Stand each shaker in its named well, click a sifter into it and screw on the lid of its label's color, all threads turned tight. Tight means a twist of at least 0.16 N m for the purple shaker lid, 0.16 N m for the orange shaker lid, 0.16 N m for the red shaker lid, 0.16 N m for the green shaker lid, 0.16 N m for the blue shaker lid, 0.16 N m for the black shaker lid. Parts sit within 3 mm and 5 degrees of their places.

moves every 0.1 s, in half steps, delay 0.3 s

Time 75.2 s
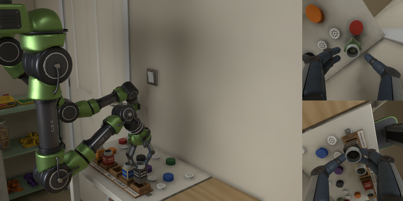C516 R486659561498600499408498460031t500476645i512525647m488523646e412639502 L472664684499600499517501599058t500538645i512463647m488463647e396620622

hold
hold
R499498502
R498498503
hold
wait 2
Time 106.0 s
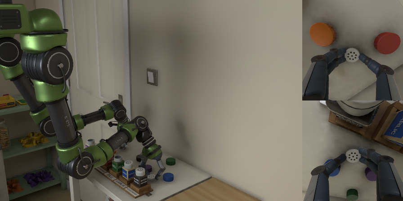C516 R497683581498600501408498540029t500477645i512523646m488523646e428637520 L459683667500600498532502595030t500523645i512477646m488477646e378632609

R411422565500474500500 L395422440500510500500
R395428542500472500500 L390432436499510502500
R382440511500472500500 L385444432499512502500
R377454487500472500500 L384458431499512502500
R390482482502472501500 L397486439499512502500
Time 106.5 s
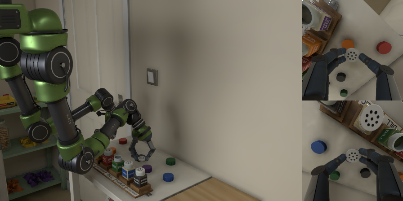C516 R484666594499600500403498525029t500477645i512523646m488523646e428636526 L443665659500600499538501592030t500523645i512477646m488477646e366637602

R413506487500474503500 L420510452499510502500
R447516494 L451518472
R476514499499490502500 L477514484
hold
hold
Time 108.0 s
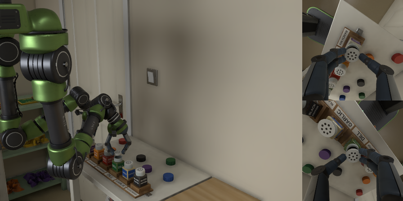C516 R459661595498600500400498501029t500477645i512523646m488523646e420638518 L419661645499600498546502589030t500523645i512477646m488477646e344639589

R498516499 L498516499
R498512499 L498514499
hold
hold
hold
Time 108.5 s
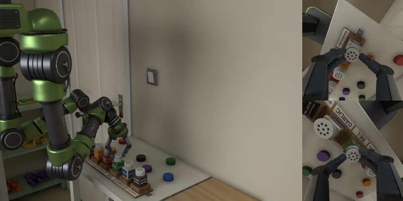C516 R459664594498600500400498501029t500477645i512523646m488523646e420638517 L419664645499600498546502589030t500523645i512477646m488477646e343639589

Rt500509498i500493498m500493498 L498502499t500492497i500507498m500506498
Rt500503499i500497499m500498499 L498500499t500497499i500503499m500502499
Rt500499500i500501500m500501500 L498498499t500501500i500499500m500499500
R500498497t500498500i500502500m500502500 L498496499t500502500i500498500m500498500
R500486497t500497500i500503500m500503500 L498484499t500503500i500497500m500497500
R495474496t500496500i500504500m500504500 L498472496t500504500i500496500m500496500
R478472498t500494500i500506500m500506500 L490470480t500506500i500495500m500494500
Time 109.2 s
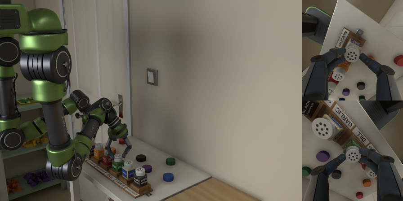C516 R459665594498600500400498501031t500476645i512524646m488524646e419638517 L419665645499600498546502589031t500524645i512476646m488476646e342639588

R457478499 L480478461t500505501m500495501
R450490499 L476490453i500497501
R453500498 L478500457i500498500
R468512498 L485512470t500501500
R483520499502500501500 L493520487
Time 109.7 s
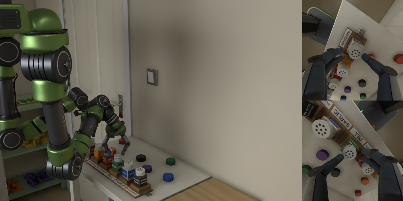C516 R456662595498600501400498501044t500469645i512530646m488530646e419638517 L418661642499600498546502589045t500531645i512470646m488470646e342639588

R494524498 L498526493
R497530498t500500501 L498530496
R498538499 L498536496
R498542499t500500502 L500540497
L500540497495500503500t500500502
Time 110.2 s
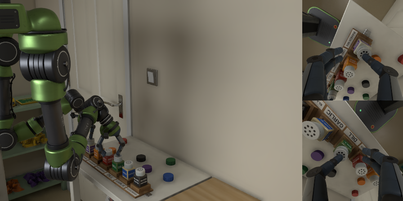C516 R451662594499600501400499501047t500467644i512531646m488531646e418638516 L415662638500600500546500589047t500532645i512469646m488469647e336638586

hold
R498540499t500500503 Lt500500503
hold
hold
R500514500t500489503i500510500m500510500 L500510500t500511503i500491500m500490500
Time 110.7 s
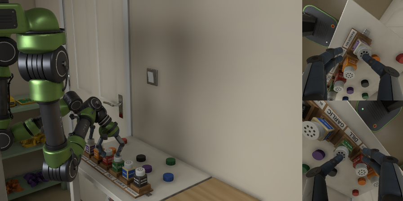C516 R451663594503600502400503501046t500468644i512531646m488531646e418638515 L415663638503600503546496589047t500533644i512469646m488469647e334638585

R503490502497498513500t500487503 L502486504t500514503i500490500
R519476518497490510500t500485503 L515468520t500515503
R540470539498480509500t500486502 L532458543492498504500t500513501
R562478567501470506500t500494500 L557462570t500503499
R574490584500466503500t500503498 L573480588499498502500t500497498
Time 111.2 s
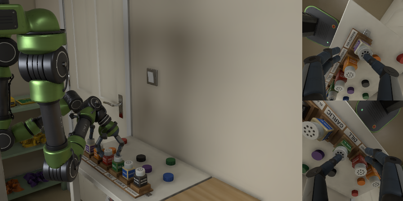C516 R450662594501600501400501501059t500463646i512539646m488539646e418639515 L415662637501600501546498589061t500539647i512461646m488461647e335638585

R584508594500464500500t500505498 L582500600t500495499
R586522598501464498500t500504499 L587516607502498501500
R587534599502466497500 L587528609501496498500
R586546598502466497500t500501500 L587534609
R581558592502468497500 L585542605
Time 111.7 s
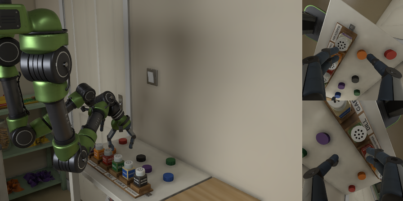C516 R464660609498600500402498480067t500457646i512541646m488540646e423636527 L428658653499600499545501589068t500543646i512459646m488459647e352639595

R574570584502468497500 L585548602504498498500
R556576565502472497500 L582556600504498498500
R539574544502476497500 L577564593504496498500
R520554523 L563570575
R507530511 L546568554
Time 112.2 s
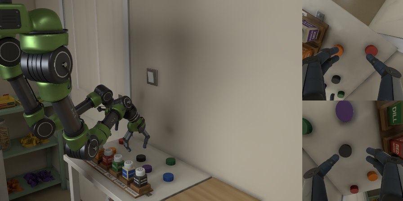C516 R479669626499600499408499461066t500458646i512541646m488541646e431631541 L444665672499600499543502590067t500543646i512459646m488459647e370635608

R502512501 L526550531
L512528514
R498502496
hold
hold
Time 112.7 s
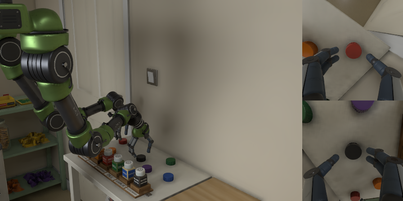C516 R484679632500600500413500451066t500458646i512541646m488541646e433629544 L456678688500600500542500591067t500543646i512459646m488459647e381629618

hold
L500500497
hold
L501500496
R500500497
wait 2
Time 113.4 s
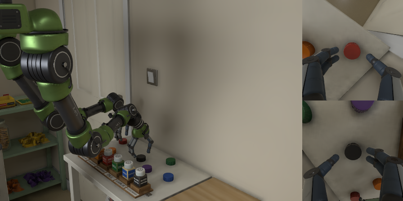C516 R484680632500600500413500451066t500458646i512541646m488541646e433629544 L457679688500600500542500591067t500543646i512459646m488459647e381629618

hold
R500518497t500504500i500496500m500496500 L498518499t500496500i500504501m500504500
R500534497t500512500i500488500m500488500 L498536499t500488500i500512501m500512500
R500536497t500512500i500488500 L498538499i500512500m500512500
R498524499t500512500i500488500m500488500 L498528499500498500500t500488500i500512500m500512500
R498512499t500503499i500498500m500498500 Lt500496499i500503499m500503499
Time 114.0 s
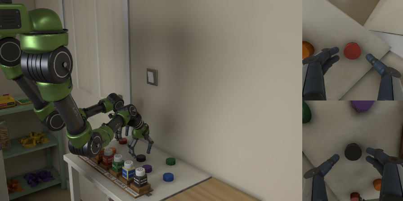C516 R484681632500600500413500451062t500460646i512539646m488539646e433629544 L457681688500600500542500591063t500541646i512461647m488461647e381629618

Rt500507498i500495499m500495499 Lt500492498i500506499m500506499
Rt500511497i500492498m500492498 Lt500488497i500509498m500508498
Rt500513497i500490498m500490498 Lt500487496i500511498m500510498
Ri500490498m500490498 Lt500487497i500511498m500510498
hold
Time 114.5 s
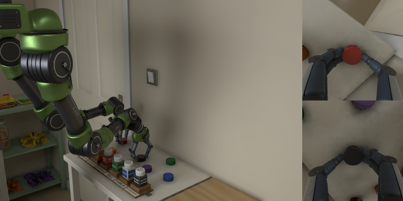C516 R484685632500600500413500451041t500471645i512529646m488529646e433629544 L457685688500600500541500591041t500529645i512471647m488472646e381629618

R500498497 L500498497m500511498
R499492494 L499492494
R499472482 L498472480500502500500
R500448464500502500500 L494446459500504500500
R501430437500504500500 L490426429500506500500
R501422409500506500500 L485420399500508500500
R501424389500508500500 L483424380500508500500
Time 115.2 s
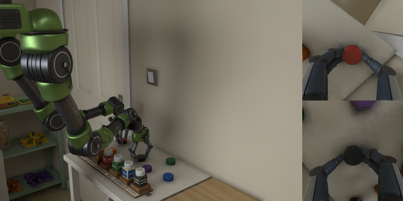C516 R484684631500600500413500451039t500472645i512528646m488528646e433629543 L457684687500600500541500591039t500528645i512472647m488473647e381629618

R501430379499508502500 L482430368500508500500
R502436374499508502500 L480436364
R503442373499506502500 L481442363499506502500
R503446370500506500500 L479448361499506502500
R502450369500506500500 L479452359499508502500
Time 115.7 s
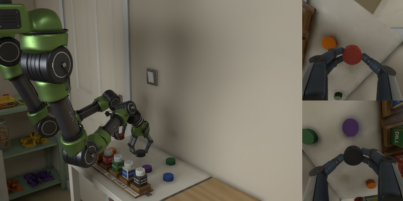C516 R484670615500600501411500455039t500472645i512528646m488528646e430634532 L454670669500600500546499589039t500528645i512472647m488473647e374634608

R501456366498508499500 L479456356499508502500
R500460365497508500500 L479460356499508502500
R501468363497508500500 L480470354497508500500
R503478367499508502500 L479480359498508499500
R502498384500508500500 L481500376498508499500
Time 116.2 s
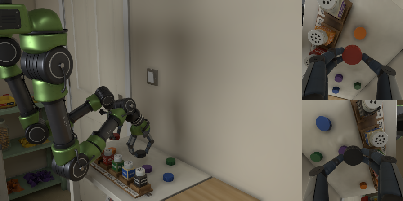C516 R485660589500600501409500459039t500472645i512528646m488528646e424638516 L450659642500600501550499587039t500528645i512472647m488473647e366637598

R499516410500508500500 L484516401
R498518445 L488518437499504502500
R498512473
hold
hold
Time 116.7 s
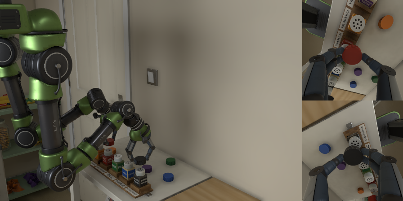C516 R486657565499600501407500464039t500472645i512528646m488528646e414639503 L447657615501600501554499584039t500528645i512472647m488473647e359638593

R497500498498500499500 L498500499
R497500498
hold
hold
hold
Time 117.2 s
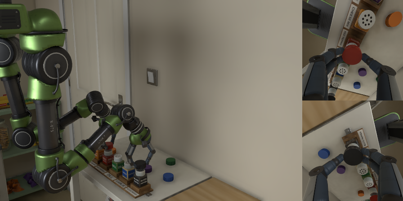C516 R486658561499600501406500465039t500472645i512528646m488528646e412639501 L446658612500600500555500584039t500528645i512472647m488473647e358639592

hold
L497500500
R497498500
hold
L497498500
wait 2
R499506502 L498504499
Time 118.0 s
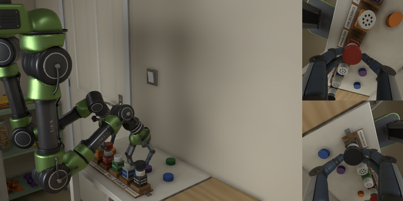C516 R486658561500600500406500465039t500472645i512528646m488528646e412639501 L446658611500600500555500584039t500528645i512472647m488473647e358639592

R499510502 L498510499
R499516502 L498516499
R498518499 L498520499
R498522499 L498524499
R498524499 L497524500
R498524499 L497522500i500511497
R497518500 L497518500
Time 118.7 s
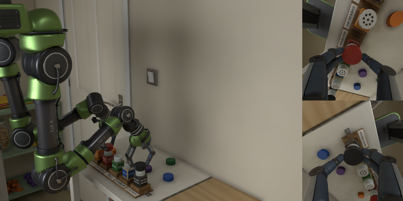C516 R486661562500600500406500465039t500472645i512528646m488528646e412639501 L446660611500600500555500583039t500528645i512472647m488473647e357639592

R497512500 L498512499
hold
hold
hold
R498502499t500506499i500495499m500495499 Lt500494499i500505499m500505499
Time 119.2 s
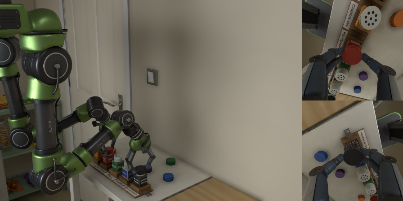C516 R486665561500600500406500465039t500472645i512528646m488528646e410639500 L446665612500600500555500584039t500528645i512473646m488473647e355639592

R498500499t500499500i500499500m500499500 L497500500t500501500i500500501m500500501
Rt500498500i500502500m500502500 L497498500t500501500i500499500m500498500
R499492502t500498500i500503500m500503500 L500492500t500502500i500497500m500497500
R506466502500502500500t500497500i500504500m500504500 L508466499500502500500t500503500i500496500m500496500
R519438505500506500500t500492500i500508500m500507500 L527438495500504500500t500508500i500492500m500492500
R551430512500512500500 L560430489500508500500t500511500i500489500m500489500
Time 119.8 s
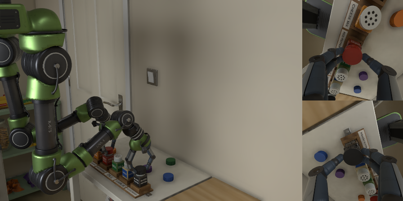C516 R486665561500600500406500465041t500470645i512529646m488529646e410639500 L446665611500600500555500584042t500530645i512471647m488472647e355639592

R584440520500516500500 L596444482500512500500
R601466524500520500500m500503500 L624476478500512500500i500495500
R595488522500518500500 L638506477500512500500
R566500514498514499500 L637536475501512498500
Rt500499501 L629558475500512497500
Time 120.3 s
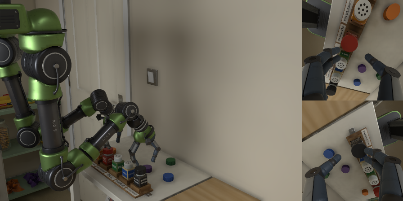C516 R492656563500600500405500470057t500463645i512537646m488536646e418639507 L453656610500600500558500582062t500540645i512461647m488461647e366637592

Rm500500501 L618580476500512497500
L603594479500510497500
L578600485500508497500
L552596492500508497500
L527570495
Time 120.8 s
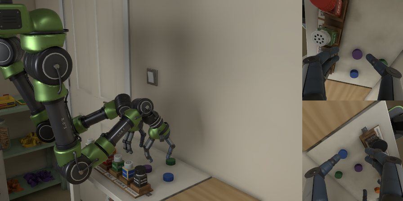C516 R505655566500600500402500478059t500461646i512537646m488538646e428638514 L481662606499600500565501576066t500542645i512459647m488459647e386631592

hold
hold
hold
hold
hold
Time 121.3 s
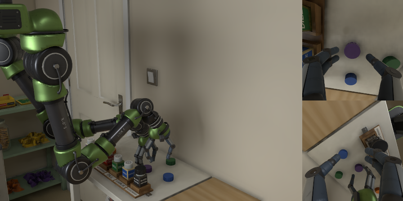C516 R505655566500600500402500478059t500461646i512537646m488537647e428638514 L492679604499600500568500573066t500542645i512459647m488459647e393627591

Rt500497500i500504501m500504500 L499520502t500496500i500504500m500504500
L499538502500498500500t500488500i500512500m500512500
Ri500503500 L498540503t500488500
L497528500t500488500i500512500m500512500
L497514500t500496499i500503499m500503499
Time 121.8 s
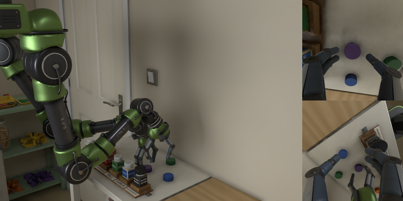C516 R505655566500600500402500478060t500461646i512538646m488538647e427638514 L492680603500600500568500573065t500541645i512460647m488460647e393627591

Lt500492498i500506498m500506498
Lt500488496i500509497m500509497
Lt500488497i500510498m500510498
Lt500488497
hold
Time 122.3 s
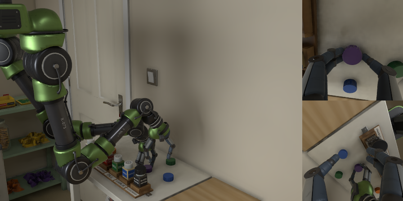C516 R505655566500600500402500478066t500458646i512541646m488541647e428638514 L492685604500600500568500574041t500529645i512471646m488472646e393627591

L497498500
R501498506 L494494501
R508506532500506500500 L483474509500498500500
R515514565500510500500 L467450522500496500500
R524524598500514500500 L444432545
R530530623500514500500 L427426567500494500500
R533534636500514500500 L416432584500494500500
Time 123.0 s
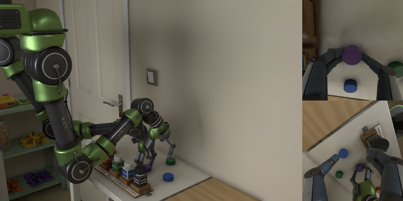C516 R506655568500600500402500480066t500458646i512541646m488541647e428638515 L491683604500600500567500574039t500528645i512472646m488472646e393628591

R535538640501514498500 L411436593500494500500
R535542640501514498500 L407442595500494500500
R536546638503514500500 L403446594500494500500
R534554634503514500500 L396450586500494500500
R532560627503514500500 L390454579502494501500
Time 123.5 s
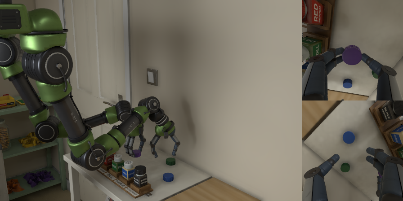C516 R513662593499600499401499489066t500458646i512541646m488541647e438633529 L477670619500600500564500577039t500528645i512472646m488472646e382632595

R527568605501512498500 L380456566502494501500
R519566579501510498500 L372460552502494501500
R510550546 L365464539502494501500
R504528521501504498500 L362468529500494500500
L361476525499492502500
